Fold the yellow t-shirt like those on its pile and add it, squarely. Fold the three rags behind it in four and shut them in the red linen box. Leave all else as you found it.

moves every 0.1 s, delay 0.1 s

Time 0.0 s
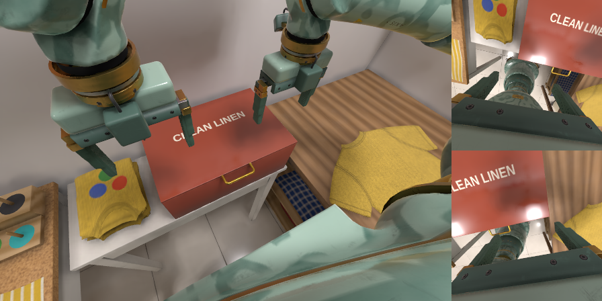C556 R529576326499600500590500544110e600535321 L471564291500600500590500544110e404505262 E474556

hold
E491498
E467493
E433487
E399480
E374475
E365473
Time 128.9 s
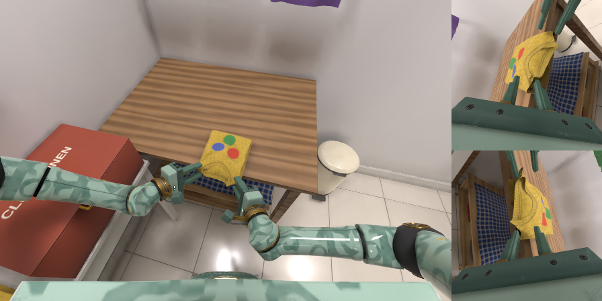C555 R508647323469535588510409540031e591601264 L478643333571534562491591460030e394568287 E500554

R498500508500503500500 L499500511500502500500 B491489512
R498500508 L499500510500502500500 B492490511
R498500506500502500500 L499499508500502500500 B493490510
R498499507500502500500 L499500508500502500500 B493491509
R499499506 L499500508 B493492509
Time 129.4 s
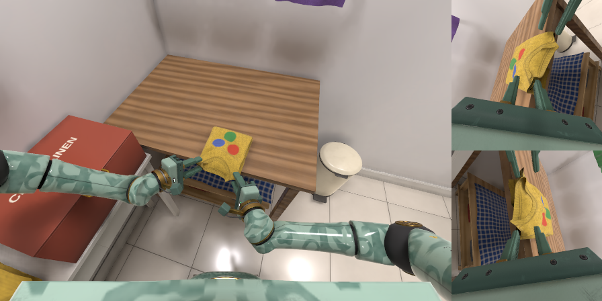C555 R506647327472535589512409540031e588602265 L478643339573534559489591461030e395567289 E500554

R500499505500502500500 L499499507500501500500e504496506 B494493508
R499500504 L499499506500501500500 B495494507
R499500504 L500500505500502500500 B496495506
R499499503500501500500 L500500504 B496495505
R499499502 L500500503 B497496504
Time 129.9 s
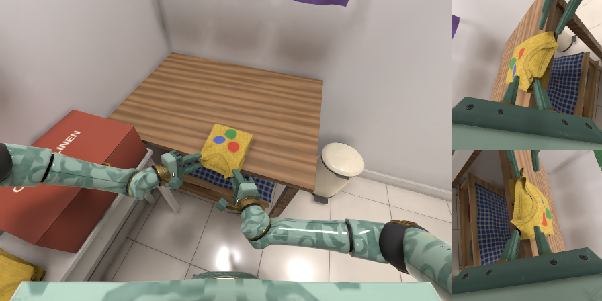C555 R506647330474535590513409540031e586602266 L477642342575534557488591461030e397566291 E500554

R500500501 L500499502 B498498503
B499499501
L499500501
R500499500
hold
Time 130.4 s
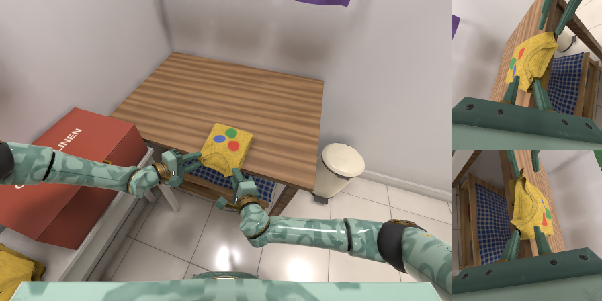C555 R506647330475536590513409540031e586602266 L477642343575534557488591461030e397566291 E500554

hold
hold
R508500492503501499500 L495502493503497501500e492509490
R516502485506501498500 L490504486506493501500e486517480
R519503481507502497500 L487506481508492501500
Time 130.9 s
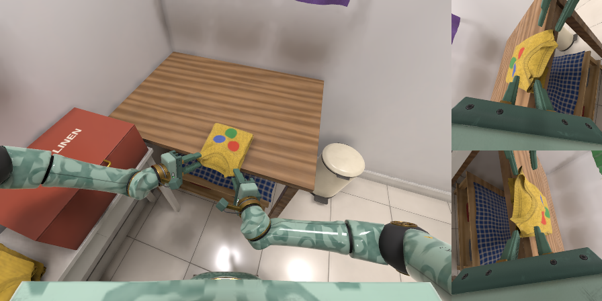C555 R508647328476534591513408537031e586603265 L476643341573533560489592463030e396567290 E500554

R519502481507502497500 L487505482508492502500
R519502482507502497500 L487506482508491502500
R519502484506502498500 L488505483507492501500
R512501489504501499500 L493503489505495500500
L497501496
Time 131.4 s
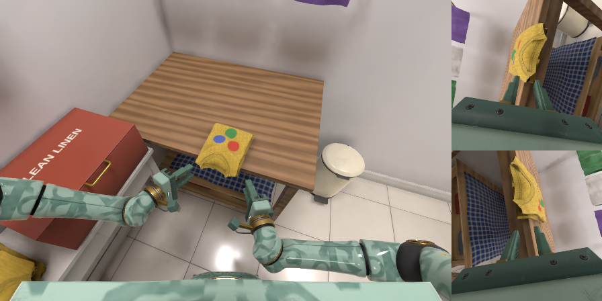C555 R518648320480524595509404526031e592604257 L470646332563526573491596474030e390576280 E500554

hold
hold
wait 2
L501500500
hold
L501499500
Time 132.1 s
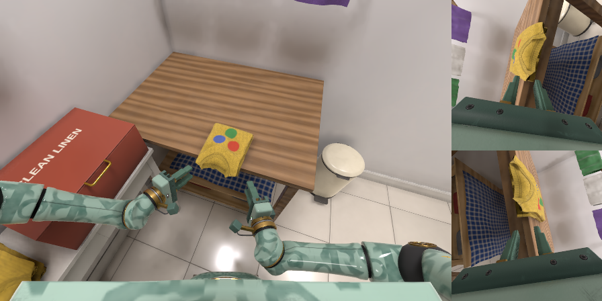C555 R518649319480523595509404525031e593604256 L470646332562525574492596475030e390577279 E500554

hold
hold
hold
R500500500505495479500
R500500500509490458500e499495516
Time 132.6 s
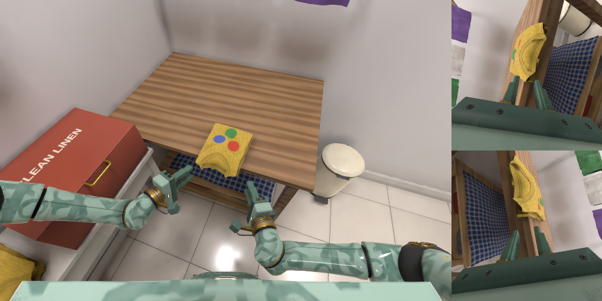C555 R518649320481523595499403523031e592604257 L470646332562525574492596475030e390577279 E500554

R500500500510488448500
R500499500510488448500 L500500500
R500499500510487448500e497492518
R500499500510487448500
R500499501511488449500e494491519
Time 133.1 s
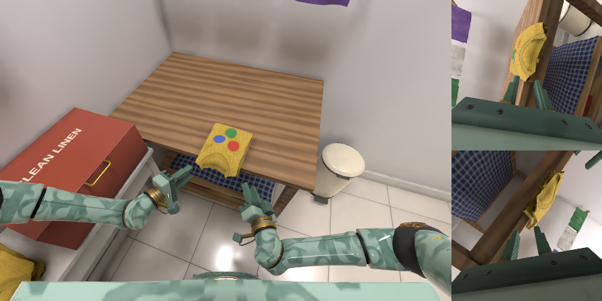C555 R518648319480523595418443497031e591600266 L470646332562525574492596475030e390577279 E500554

R500500500511488449500
R500499500510488449500
R500500500510488448500e493491519
R500499500510488448500
R499499500511488448500
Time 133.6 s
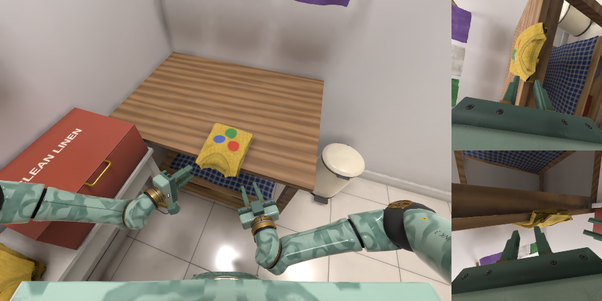C555 R518649319481523595406525475031e589596274 L470646332562525574492596475030e390577279 E500554

R499499500510488448500e489490518
R500499500510488449500
R500499501510488448500
R500500500510489452500e492493511
R500500500506493469500
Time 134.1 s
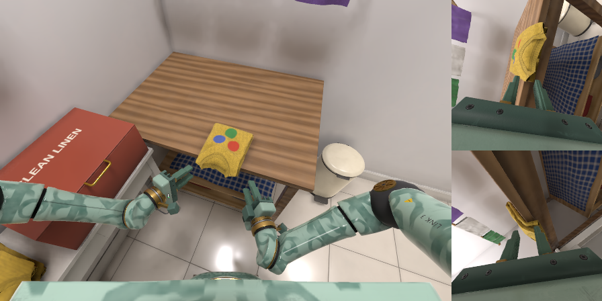C555 R518649319481523595481594474031e582591284 L470646332562525574492596475030e390577279 E500554

R500500500502497488500
hold
hold
R496502501502502500540 L503504502502499500540
R492504503503504498540 L506509504504498499540
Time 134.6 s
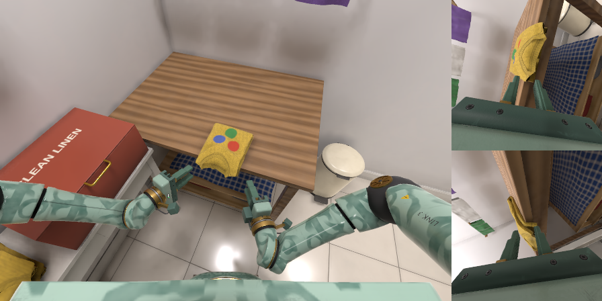C555 R518649320481522596492597476042e581591284 L470647332562524575492597476036e391578279 E500554

R490504505504505498540 L507511505505497499540
R491504506504505498520 L507509505505497499524
R490503506504505498500 L506506505505498499500
R490502505504505497500 L505504506504498499500
R491501506503505498500 L504502506503498500500
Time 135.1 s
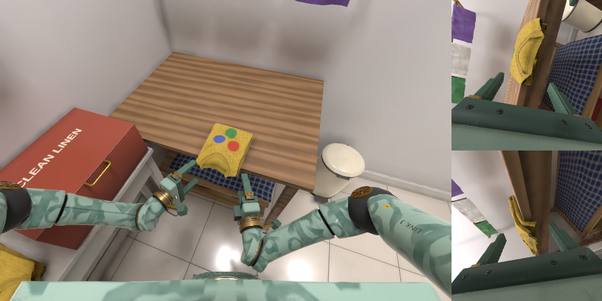C555 R512651323491516598494599484090e572597280 L474651335559516579495599484091e398585279 E500554

R492501506501505499500 L504502506502499500500
R492500508501505499500 L504502506
R492501508501505499500 L504501507501499499500
R491501509501505499500 L504500507
R492500510501505499500 L504500506502499500500
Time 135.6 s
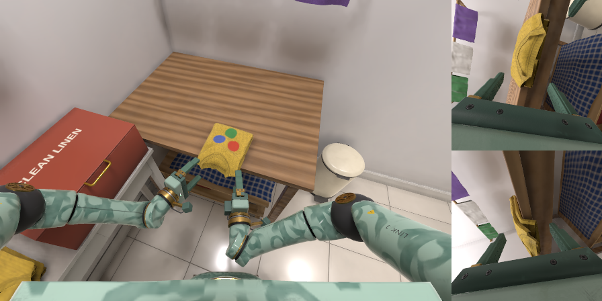C555 R508652327501513599495599487090e564600279 L476652339558513580496599486091e402587279 E500554

R493500511501504499500 L502500507502499500500
R493500510501504499500 L503500506
R495499506501503499500 L502500504501500500500
hold
hold
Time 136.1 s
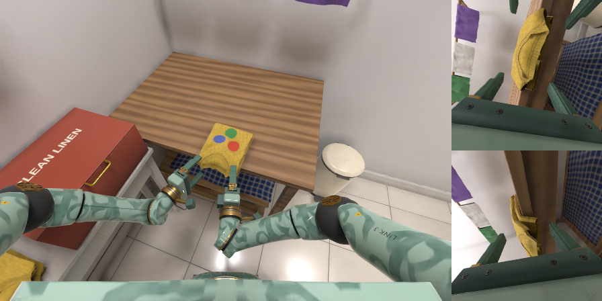C555 R505652331507511599496599489090e558600278 L477652342558511581496599489091e404588280 E500554

hold
hold
hold
L499500500
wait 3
R502500507500501500500 L503499506
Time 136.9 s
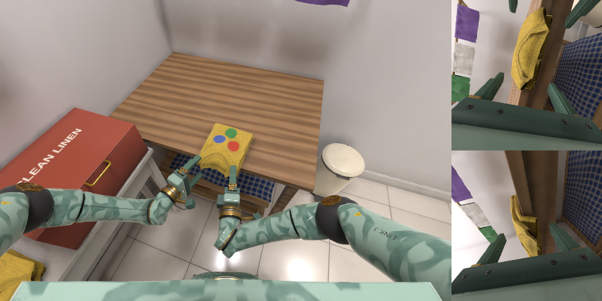C555 R505652331507511599496599489090e558600278 L477652342558511581496599489091e404588280 E500554

R503500513500502500500 L505499513
R503499516500502500500 L506499515e511498509
R503499513500502500500 L506499513
R503498511500502500500 L505498510
R502497508499502500500 L504497508
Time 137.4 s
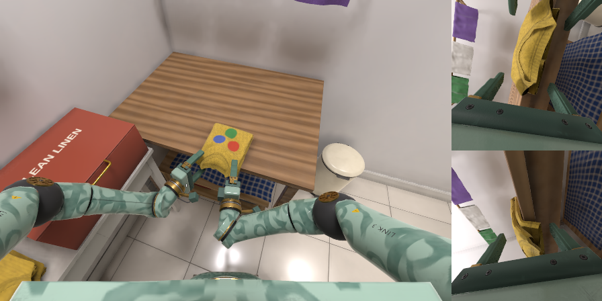C555 R507652338510511599496599489090e556599280 L479652348558511581496599489091e408588283 E500554

R502494506 L502494505
R502491504500501500500 L501491504
R501493502 L501492502
R500496500
hold
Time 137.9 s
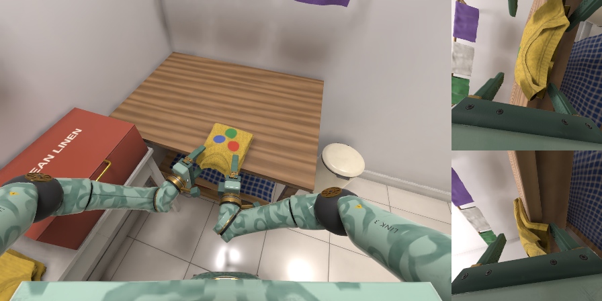C555 R507649340512512599496599489090e557597281 L480649350558511581496599489091e407587284 E500554

hold
L500500499
hold
R500498499 L499498499
R500496499 L499495499
R499494498 L500493498
R499493497 L500492498
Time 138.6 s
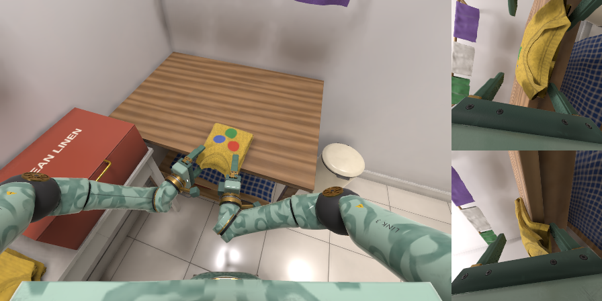C555 R507648340512512599496599489090e558597281 L480648350558512581496599489091e407586284 E500554

R499492497 L499492497
R499493497 L498493497
R499494496 L499493496
R499494496 L499493496
R499493497 L499493496
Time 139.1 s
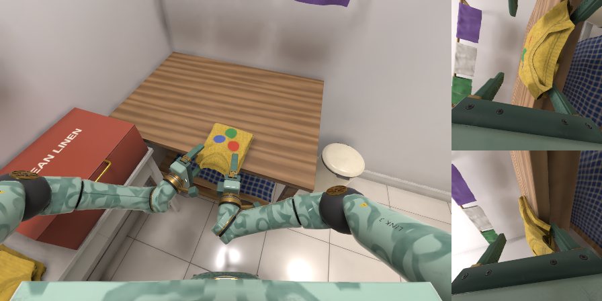C555 R507644338511512599496599489090e560597282 L479644348558512581496599489091e403584284 E500554

R499492497 L500493497
R500492498 L500493498
R500493498 L500492498
R500495499 L499494499
R500497499
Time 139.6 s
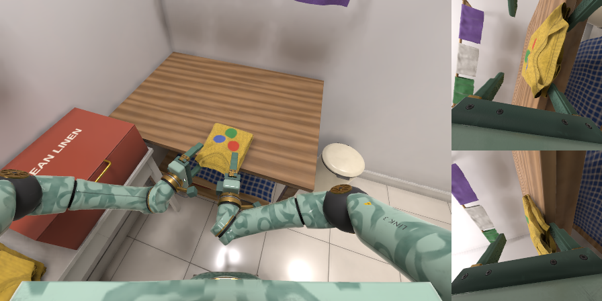C555 R506641337511512599496599489090e561597282 L479641347558512581496599489091e400582283 E500554

hold
hold
hold
R500497499 L500496500
R499494499 L500493500
R500492500 L500492500
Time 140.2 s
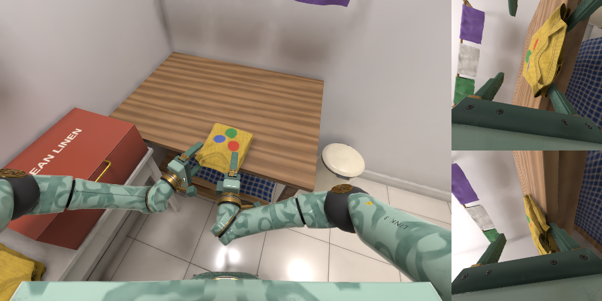C555 R506639337511512599496599489090e562596283 L479639347558512581496599489091e400581284 E500554

R500492500 L501492499e498494503
R500492500 L500492500
R500493500 L500492500
R501493501 L500493500
R501493501 L501493501
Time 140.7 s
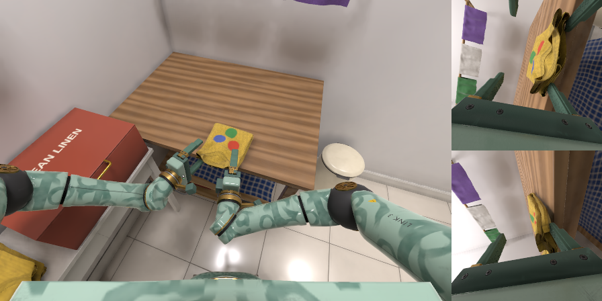C555 R506636337511512599496599489090e564595284 L479636347557512581496599489091e398579284 E500554

R500495501
hold
hold
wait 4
R502499503 L501499503
R503499506 L502499506
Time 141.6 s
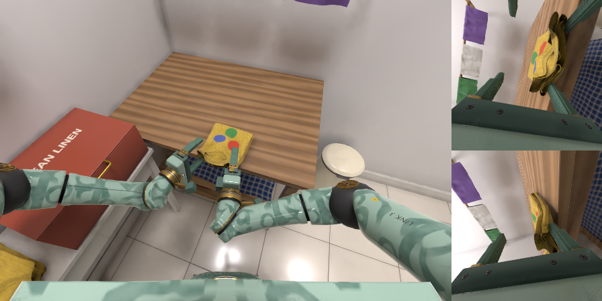C555 R506635338511512599496599489090e564595284 L479635347558512581496599489091e398578285 E500554

R503500508 L503499508
R503501508 L503500508
R503501508 L503500509
R503501507 L503501508
R502500505
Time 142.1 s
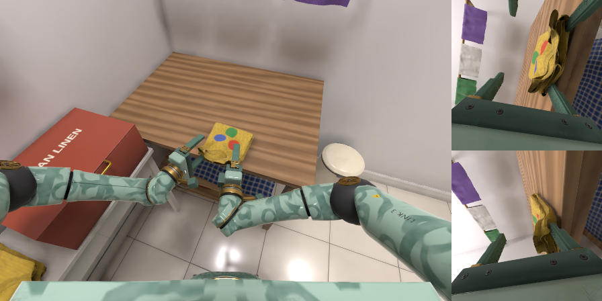C555 R508635342511511599496599489090e564593286 L481635352558511581496599489091e401579286 E500554

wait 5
L500499500
hold
hold
hold
R500500500500500500492 L500500500500500500492
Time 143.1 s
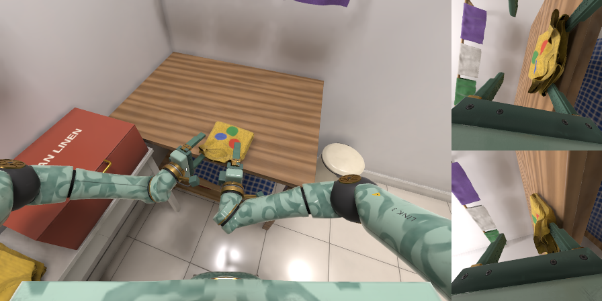C555 R508635343511512599496599489090e565593286 L481635353558512581496599489091e401579287 E500554

hold
L501500500500500500492
R500499500500500500492
L500499500500500500492
R500499500500500500492
